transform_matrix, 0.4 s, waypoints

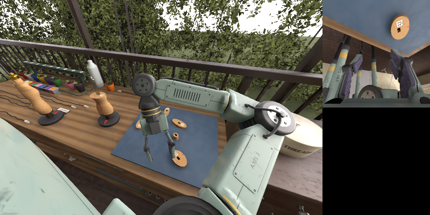R 391 147 119, -29 -41 -86, 71 -69 9, 66. Base. Camera 226 44 506, 64 40 -65, 53 -85 0
matrix: 0.637 0.714 -0.290 0.391 0.591 -0.694 -0.411 0.147 -0.495 0.090 -0.864 0.119; gripper: 0.066
base: 0.000 0.000 0.000

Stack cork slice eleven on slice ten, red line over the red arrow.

matrix: 0.387 0.913 -0.127 0.455 0.778 -0.397 -0.487 0.103 -0.495 0.090 -0.864 0.084
base: -0.001 0.000 0.000
